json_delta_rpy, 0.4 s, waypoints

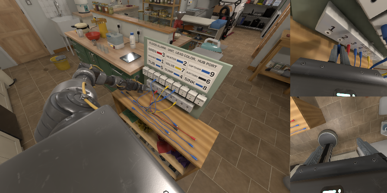R 392 -382 442, 0 0 -100, 0 -100 0, 110. L 592 546 93, 79 -26 -56, 6 -86 50, 11. Base. Head 48 47. Camera 104 60 745, 46 51 -73, 74 -67 0

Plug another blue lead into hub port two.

{"right": {"position": {"x": 0.0, "y": -0.1, "z": 0.2}}, "left": {"position": {"x": 18.7, "y": 1.2, "z": 0.9}, "rotation": {"roll": 0.1, "pitch": 0.0, "yaw": 0.1}, "grip": 0.00}, "head": {"pan": -0.2, "tilt": 0.0}}
